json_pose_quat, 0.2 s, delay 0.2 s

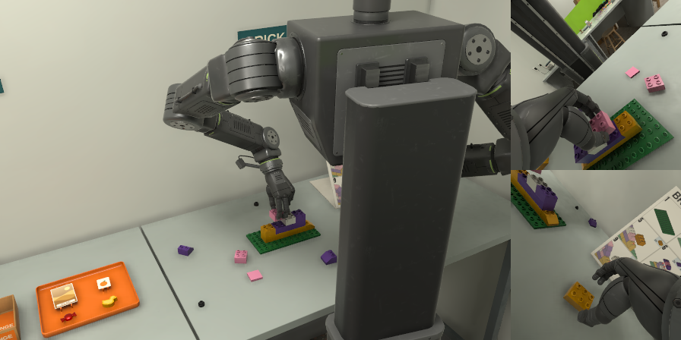R 330 -209 48, 0 0 -100, 92 39 0, 55, tips 13 5 104, 20 73 106, 5 73 105, -8 34 56, -18 33 50. L 338 96 88, 0 0 -100, 98 22 0, 26, tips 12 -19 104, 20 -57 105, 5 -57 105, -9 -35 47, -18 -35 42. Base. Camera -761 405 817, 86 -20 -46, -24 -97 -3
{"right": {"position": [0.330, -0.209, 0.048], "rotation": [0.000, -0.551, -0.835, -0.002], "gripper": 0.055, "thumb": [0.013, 0.005, 0.104], "index": [0.020, 0.073, 0.106], "middle": [0.005, 0.073, 0.105], "ring": [-0.008, 0.034, 0.056], "little": [-0.018, 0.033, 0.050]}, "left": {"position": [0.338, 0.096, 0.088], "rotation": [0.000, -0.624, -0.781, 0.002], "gripper": 0.026, "thumb": [0.012, -0.019, 0.104], "index": [0.020, -0.057, 0.105], "middle": [0.005, -0.057, 0.105], "ring": [-0.009, -0.035, 0.047], "little": [-0.018, -0.035, 0.042]}, "base": [0.000, 0.000, 0.000]}

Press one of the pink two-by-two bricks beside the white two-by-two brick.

{"right": {"position": [0.330, -0.208, 0.047], "ring": [-0.008, 0.033, 0.056], "little": [-0.018, 0.033, 0.049]}, "left": {"position": [0.338, 0.098, 0.087], "rotation": [0.000, -0.625, -0.780, 0.002], "gripper": 0.011, "thumb": [0.015, -0.050, 0.092], "index": [0.018, -0.041, 0.100], "middle": [0.005, -0.041, 0.099], "ring": [-0.009, -0.035, 0.048]}}
